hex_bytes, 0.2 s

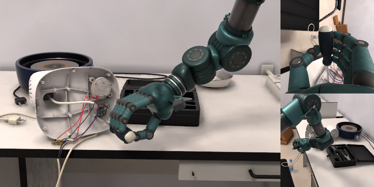R -30 423 956, -74 53 -41, -55 -83 -10, 24, tips 0 -23 145, 35 19 146, 12 20 145, -12 18 146, -35 16 146. Camera 510, 1 33 94, 100 -2 0

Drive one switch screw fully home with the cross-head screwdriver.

7FF7F580A6CC80C7F9ED4800800800800800800800800800800800800800800800
